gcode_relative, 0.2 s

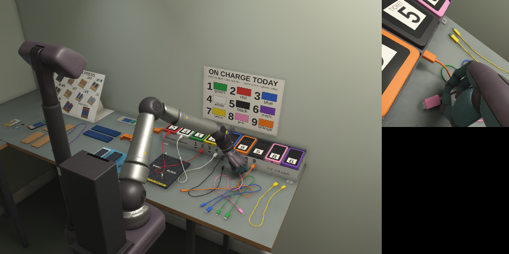R 593 -211 832, 6 3 -100, -8 -100 -4, 0, tips 16 44 106, 19 53 109, 6 46 62, -10 44 56, -22 42 51. Base. Camera -618 -636 1802, 76 43 -49, 49 -87 0

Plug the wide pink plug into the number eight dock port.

G91 G1 X-0.7 Y0.7 Z-6.7 A-0.8 B1.2 C-0.3 S0.0
M100 (index) 0.2 -1.1 -1.0
